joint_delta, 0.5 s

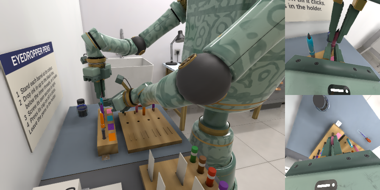R joints 50 19 -54 86 93 -128 135, 472 -118 118, 0 0 -100, -64 -77 0, 9. L joints 55 8 -108 83 -16 -57 -60, 466 -114 82, 76 -56 -34, -59 -81 1, 11. Torso joints 450. Base. Camera 451 496 367, -23 -89 -39, -97 25 0

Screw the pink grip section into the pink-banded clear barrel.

R505503491498500511668491 L498497501494502500501489
